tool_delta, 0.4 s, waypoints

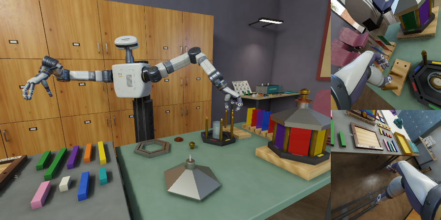R -734 86 906, 0 100 0, -36 0 -93, 96, tips 15 -12 123, 21 106 124, 4 106 125, -13 107 122, -28 104 102. L 402 208 929, 0 100 0, -93 1 37, 29, tips 15 -25 124, 24 -69 125, 6 -69 125, -10 -40 66, -21 -39 59. Base. Camera 368, -1 21 98, 100 4 0

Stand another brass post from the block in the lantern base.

R500500500 L500500513500500501491t500496500i500505500m500505500r500500499l500500500 B500500500
